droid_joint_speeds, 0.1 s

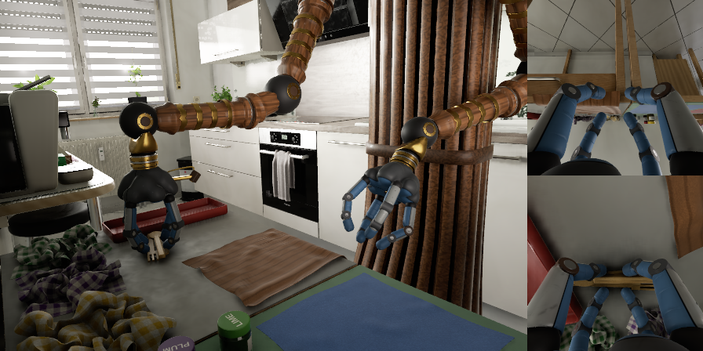R joints -17 30 19 63 -9 -90 -30, 751 -167 778, 0 0 -100, 87 50 0, 47, tips 0 -35 177, 34 -2 177, -2 32 177, -31 0 176. L joints -8 -44 -10 121 -28 -36 -16, 386 157 788, 70 0 -71, -50 71 -49, 56, tips 0 38 179, 38 0 179, 0 -38 179, -37 0 179. Torso joints 493. Base. Camera 1007 630 1100, -58 -79 -22, -80 60 -5

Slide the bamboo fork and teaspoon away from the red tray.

[0.00, -0.01, 0.00, 0.06, 0.00, -0.05, -0.01, 0.78, 0.000, 0.000, 0.000, 0.000, 0.000, 0.000, 0.000, 0.000, 0.000, 0.000, 0.000, 0.000, 0.00, 0.00, 0.00, 0.00, 0.00, 0.00, 0.00, 0.71, 0.000, 0.000, 0.000, 0.000, 0.000, 0.000, 0.000, 0.000, 0.000, 0.000, 0.000, 0.000, 0.000, 0.000, 0.000, 0.00]
